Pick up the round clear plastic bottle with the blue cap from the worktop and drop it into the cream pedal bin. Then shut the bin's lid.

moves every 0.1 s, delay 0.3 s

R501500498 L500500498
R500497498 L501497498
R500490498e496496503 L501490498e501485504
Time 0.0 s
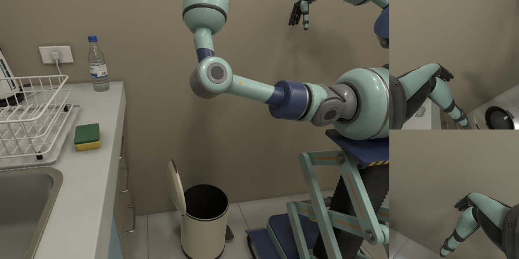C531 R609541538499600500483500599096t515488623i521606624m504606625r487607622e690525505 L509540484499600500518500402096t515512623i521394624m504394625r487393622e512555407

R501482498e496487504 L501481498e501476504
R501475498e496482503 L500475498e502469504
R501474498e495483502 L501474498e503469504
R500476498e495484502 L500477499e502471504
R500479499e496485503 L500479499e501473504
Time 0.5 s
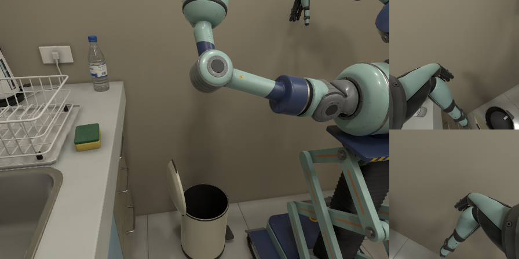C531 R609535538500600500483500599096t515488623i521606624m504606625r487607622e690518505 L509533484500600500517500402096t515512623i521394624m504394625r487393622e512548407

R500481499e497486504 L500481498e501475504
R501484498e498487506 L501484498e500479504
R501492498e498494506 Le499486504
hold
hold
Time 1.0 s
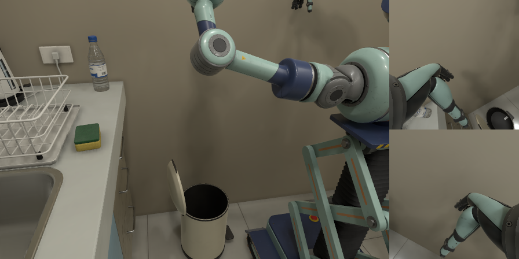C531 R609523538500600500483500599096t515488623i521606624m504606625r487607622e690507505 L509522484500600500518500402096t515512623i521394624m504394625r487393622e512537407

hold
L501498498
L500498498t500499500i500501500m500501500r500502500
L492501502502496499500t500496501i500504501m500505500r500505500
L482505507504491497500t500492501i500508501m500508500r500508500
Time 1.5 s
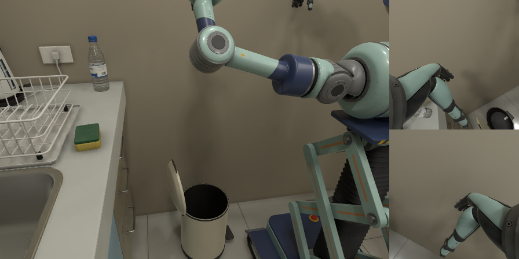C531 R609523538500600500483500599096t515488623i521606624m504606625r487607622e690507505 L509522484500600500518500402096t515512623i521394624m504394625r487393622e512537407

L472508510505487496500t500490501i500510501m500510500r500510500
L466509512506485496500t500493500i500506500m500511500r500510500
L463510513507483496500t500495500i500504500m500505500r500505500
L462510513508483496500t500496500i500504500m500504500r500504500
L461510511509483497500t500491501i500505501
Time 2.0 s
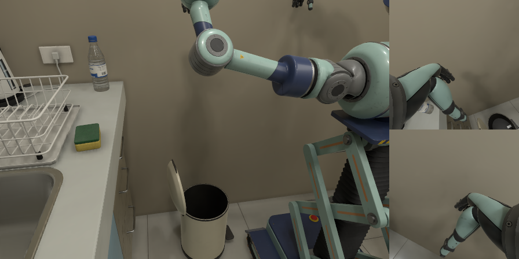C531 R609523538500600500483500599096t515488623i521606624m504606625r487607622e690507505 L498525489504600508534506406081t515502624i521405626m504405625r488405622e511540407

L461511510509482498500t500498500i500501500m500501500r500501500
L461510509509482498500t500498500i500501500m500501500r500501500
L460510509509482498500t500491500i500505500m500503500
L461509507509483499500t500501500i500501500m500501500
L461509506509483500500i500499500
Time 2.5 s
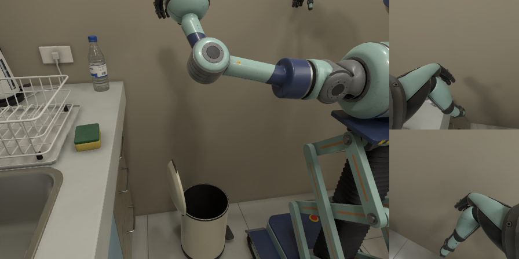C531 R609523538500600500483500599096t515488623i521606624m504606625r487607622e690507505 L477530497505597525563516424072t515496625i521409626m504409625r488408622e509546409

L460509505509482501500m500499500
L459508503509482501500
L460508502509483502500
L460507501509483503500
L459508500509482503500
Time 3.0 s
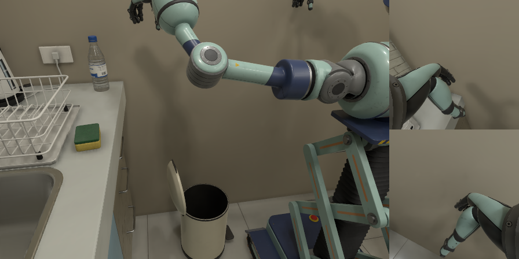C531 R609523538500600500483500599096t515488623i521606624m504606625r487607622e690507505 L455535502496591540584525451072t515496625i521410626m504410625r488409622e509548410

L458507498509482503500
L459506497509482504500
L459506495509482505500
L459506494508483506500e503483521
L460504493507484506500e503480528
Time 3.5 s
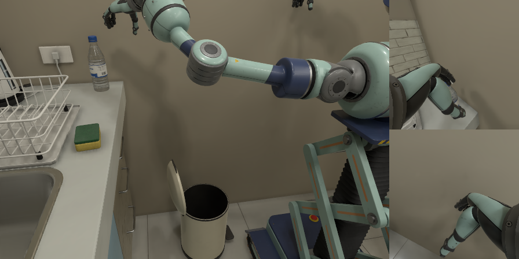C531 R609523538500600500483500599096t515488623i521606624m504606625r487607622e690507505 L431539503477583550593534485072t515497625i521409626m504410625r488409622e509545412

L468503493506486505500
L477501493504489504500
L488500495503494502500
hold
hold
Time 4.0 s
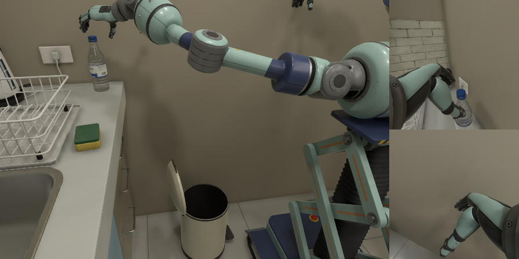C531 R609523538500600500483500599096t515488623i521606624m504606625r487607622e690506505 L411542501458575551590542513072t515497625i521409626m504410625r488409622e510540420

hold
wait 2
L503499496
L503499495
hold
hold
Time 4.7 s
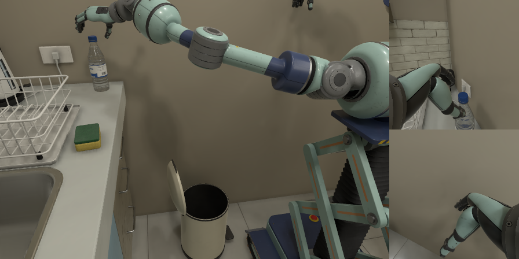C531 R609523538500600500483500599096t515488623i521606624m504606625r487607622e690506505 L409542501456574551589542515072t515497625i521409626m504410625r488409622e510539421

hold
L498505501500499500500t500498500i500501500m500503500r500503500
L493511505t500494500i500505500m500507500r500507500
L491516509t500491500i500508500m500510500r500510500
L490519511t500489500i500510500m500511500r500511500
L492516510t500490500i500510500m500511500r500511500
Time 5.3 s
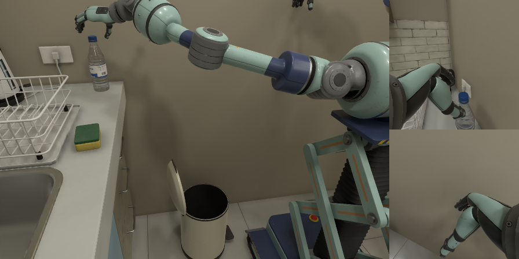C531 R609523538500600500483500599096t515488623i521606624m504606625r487607622e690506505 L408543501456574551589542516070t515496625i521410626m504411625r488411622e510539424

L496512506t500490500i500510500m500511500r500511500
L500506501t500491500i500511500m500511500r500511500
Lt500490500i500511500m500511500r500511500
Lt500502500i500511500m500505500r500505500
Lm500505500r500505500
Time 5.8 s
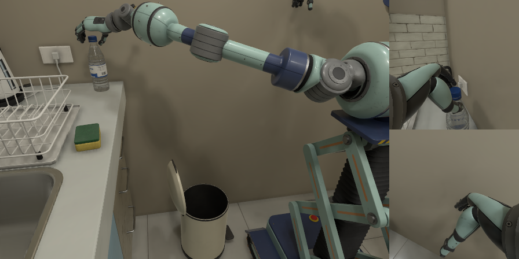C531 R609523539500600500483500599096t515488623i521606624m504606625r487607622e690506505 L403552508456574551589542516039t515481625i521425626m504428625r488428622e512539435

Lt500494499i500503499m500501500r500505500
Lt501480496i500507497m500504498
Lt502468490i499514494m500506496
Lt503464486i499521492m500508496
Lm500508497
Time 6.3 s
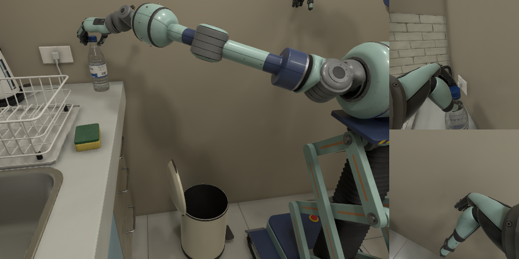C531 R609523538500600500483500599096t515488623i521606624m504606625r487607622e690506505 L402552508456574551589542516027t516479625i521435626m504437625r488438622e512539435

L504498496500500500500t500471488i499521492m501511496r500501500
Li499521492m501512496r500502500
Lt499471488
Lt498472489i500519493m501510496r500502500
hold
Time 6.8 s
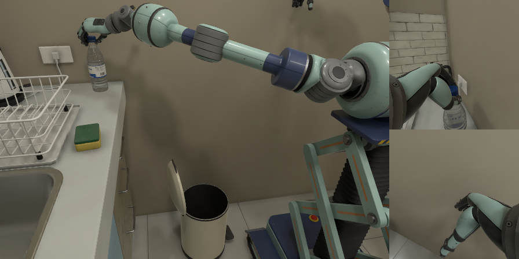C531 R609523538500600500483500599096t515488623i521606624m504606625r487607622e690506505 L402552508457575551590541516015t518469623i520439624m504439624r488441622e512539436

Lt497474490i501517494m501509497
Lt497475491i501516494m500508497
L503499496t496477492i501515495
Lt496478493i499514495
Lt495480493i499513495m501507497
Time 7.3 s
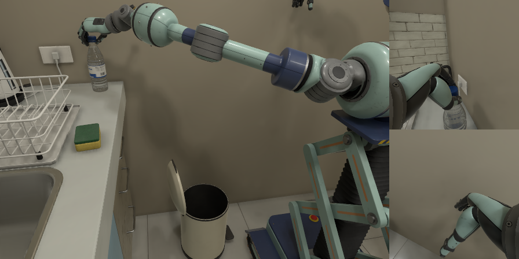C531 R609523538500600500483500599096t515488623i521606624m504606625r487607622e690506505 L402552508457575551590541516016t518470623i521439625m504440625r488443622e512539436

Lt494485495i499509497m501506498
L505496496
L506490497t495483494i500511496m500506497
L511483499t496480494m500507497
L519478501501502500500t499478493i499511496m500510496
L530478503501503499500t503478494i499508498r500505498
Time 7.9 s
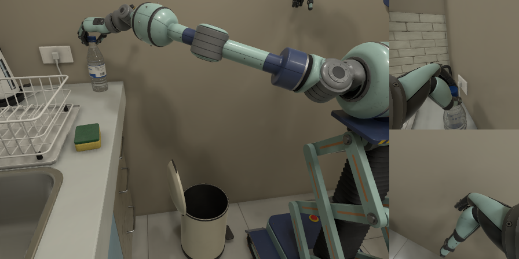C531 R609523538500600500483500599096t515488623i521606624m504606625r487607622e690506505 L402551508457575551590541516017t516472624i521440625m504439625r488443622e512539436

L541481506500504499500t504480494i499505499m501512495r501507497
L548486509500504499500t503482495
L551493511500505498500t500486496i500503499m501507497r501504499
L553500511499506497500t499489497i500502499r500502499
L554506509499506497500t498492498i500500501m500505498r500501500
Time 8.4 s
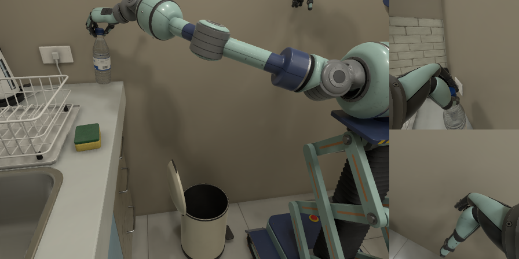C531 R609523538500600500483500599096t515488623i521606624m504606625r487607622e690506505 L416542512460575553591540512010t515468623i521445624m504440625r487444621e511536423

L552513505499505497500t498494499i500498501
L550521501498504497500t498495499i500498501
L547529498498504497500t498496499i500498500m500504498
L543534495499503497500t499497499m500503498r500501500
L539539492499503497500t500498500m500502499
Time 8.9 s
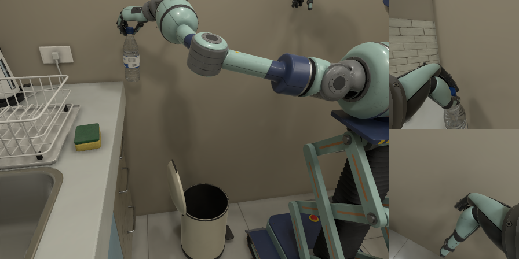C531 R609523538500600500483500599096t515488623i521606624m504606625r487607622e690506505 L443546518468577555593536504013t515469624i521443625m504440626r487444622e509547414

L536542490498503498500t500498499
L533543489498502498500t500496499m501504498e502528493
L532545488498502498500m501503499e503523493
L530545487t501494499i500501500m500505498e504521491
L528548486498502498500t501492498i500503499r501502499
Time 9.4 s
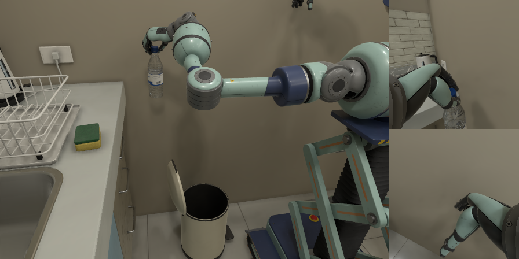C531 R609523538500600500483500599096t515488623i521606624m504606625r487607622e690506505 L464566516473579555594533499016t514471624i521442625m504440626r487444622e509571409

L526544486m500505497
L525546486m501504498
L524547486499501499500t500493499m501505498r500501500e509517490
L523547486m501506498e509515490
L522547486499500498500t500492498i500501500e509515491
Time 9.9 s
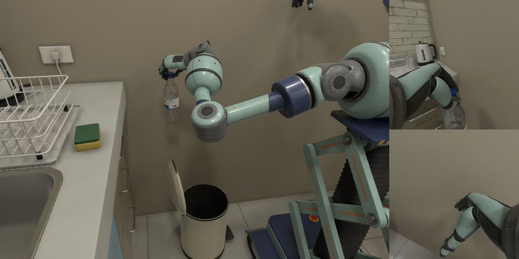C531 R609523538500600500483500599096t515488623i521606624m504606625r487607622e690507505 L478592510476581554595531496013t515470624i521444624m504441625r488444621e515591401

L521547486499500498500t500493498m500504498e510516493
L520548486t500495499i500498501m500503498e511516494
L519549486499500499500t500496500e512517495
L518548487499500499500t500497500m500502499e512517497
L517549487499500499500t500497499i500499500e513518498
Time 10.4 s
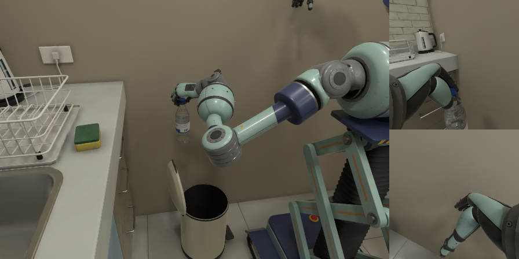C531 R609523538500600500483500599096t515488623i521606624m504606625r487607622e690506505 L490618503478582553596529495013t515470624i521444624m504441626r487444622e523603391

L517550487499500499500t500497499i500499500e515520499
L516549487e517522501
L515549488499500499500e518522502
L515550488e519523504
L514549489500499500500i500499500m500502499e520523506
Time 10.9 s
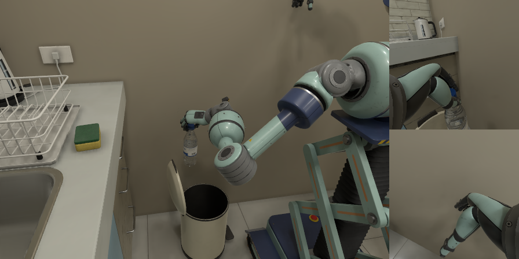C531 R609523538500600500483500599096t515488623i521606624m504606625r487607622e690506505 L499646497479583551596527495016t515472625i521442625m504440626r487444622e533612385

L513551488500499500500t500497499e521524507
L513551489499499499500e522523509
L513551489499499499500t501496499e523523510
L512549490t501493499i500502500m501504498e522522512
L511551489499499500500t501490498i500504499m501505498e522522514
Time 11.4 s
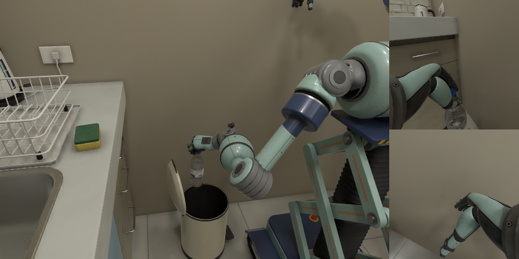C531 R609523538500600500483500599096t515488623i521606624m504606625r487607622e690507505 L506674492479584550596526496017t515472625i521441625m504440626r487444622e545623384

L510550489e522521517
L510550490500499499500t500493499i500501500m500503499e522520520
L510550490500498499500t500495499e521519523
L509548491t500497499i500498500e519518525
L507542492499499500500i500498500e515516526
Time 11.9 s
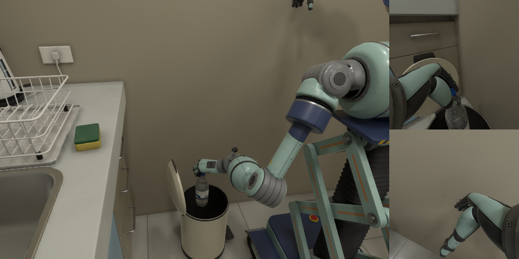C531 R609523538500600500483500599096t515488623i521606624m504606625r487607622e690506505 L511703487479585549597526497013t515470625i521444624m504440626r487444622e558633389

L506534493t500497499m500503498e512513524
L504522495i500499501m500502499r500501500e508509520
L503509496e503505513
Lt500495499i500501500m500503499e499502507
Lm500503499
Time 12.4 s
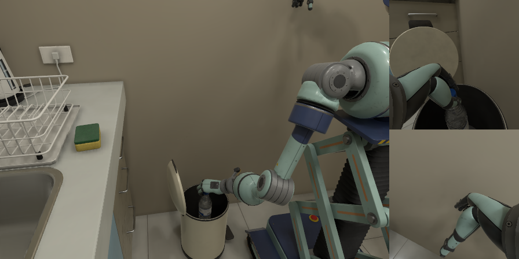C531 R609523539500600500483500599096t515488623i521606624m504606625r487607622e690506505 L515726484478585548597525499016t515472625i521442624m504440626r487444622e565640398

Lt500496500i499500500m500502499
Li500499500
Lt500497499
L499497500500499500500
hold
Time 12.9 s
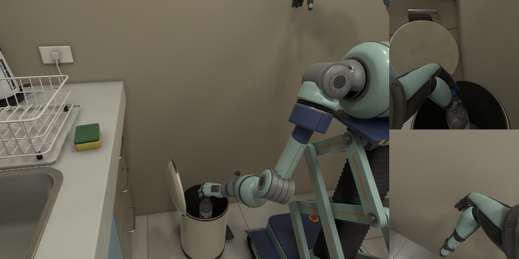C531 R609523538500600500483500599096t515488623i521606624m504606625r487607622e690506505 L515728483479585548597525499016t515472625i521442625m504440626r487444622e565640398

hold
Lt501495499
Lt501494499i500501500m501504498
Lt501493499i500502500m501505498r500502499
Lt501494499m500504498
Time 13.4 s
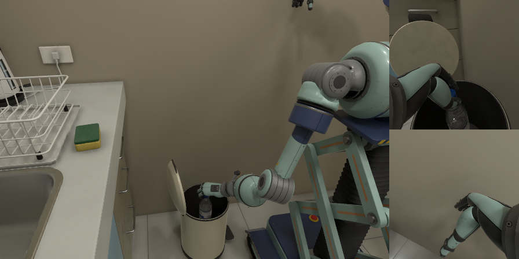C531 R609523538500600500483500599096t515488623i521606624m504606625r487607622e690506505 L515727483478585547597525500017t515473625i521441625m504440626r487444622e565640399

Li500501500m500503499
Lt500496499i500499500m500502499r500501500
hold
Lt500497499
Li500499500
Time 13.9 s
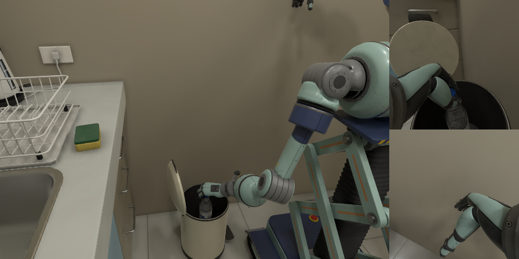C531 R609523538500600500483500599096t515488623i521606624m504606625r487607622e690506505 L515728483478585547597525500015t515472625i521443625m504441626r487445622e565640399

Lm500502499
L500498500t500498500m500501499
L500497499t500499500m501500500r500499500
L500496499t500501500m500499500
Li500499500m500499500
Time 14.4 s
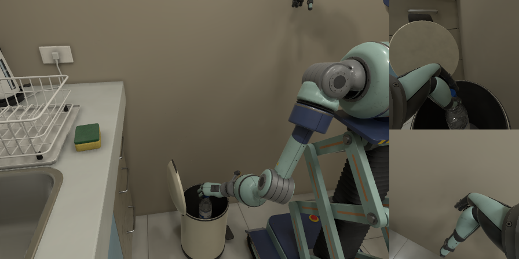C531 R609523538500600500483500599096t515488623i521606624m504606625r487607622e690506505 L515728483478585547597525500017t515473625i521441625m504441626r487445622e565640399

Lm500499500r500499500
Lt500502500i500494501m500494500r500494500
Lt500505499i500491500m500491499r500489499
Lt500508499i500488500m500489499r501485499
Lt500510500i500488500m500489500
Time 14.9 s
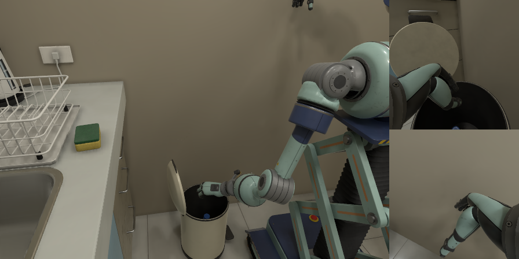C531 R609523538500600500483500599096t515488623i521606624m504606625r487607622e690506505 L515727483478585547597525500019t515474625i521440625m504439626r487443622e565640398

L501500499t500511500i500488500m500489500r501488500
L502501499t500511500i500488500m500489500r500487500
Lt500511500i500489500m500489500r500486500
Lt500511500i500489500m500489500r500487500
Lt500511500i500489500m500489500r500489500
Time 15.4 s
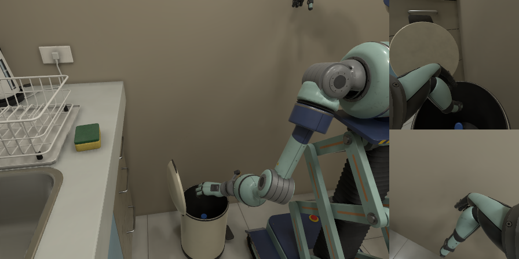C531 R609523538500600500483500599096t515488623i521606624m504606625r487607622e690506505 L515727483478585547597525500048t515486624i521423625m504422626r488424622e565640398

Lt500511500i500489500m500489500r500489500
Lt500511500i500491501m500489500r500490500
Lt500511499i500490500m500489500r500491500
L500496498i500491499m500490500r500493500
L500486492499500499500r500493500
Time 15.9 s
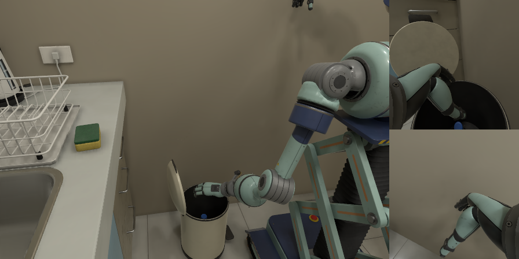C531 R609523538500600500483500599096t515488623i521606624m504606625r487607622e690506505 L515727483478585547597525500084t515504624i521405625m504405626r488404622e565640398

L499475485497499499500
L499464479495499499500
L498457476494499498500e482480469
L497454473494499497500e477475470
L496454473494499497500e477473473
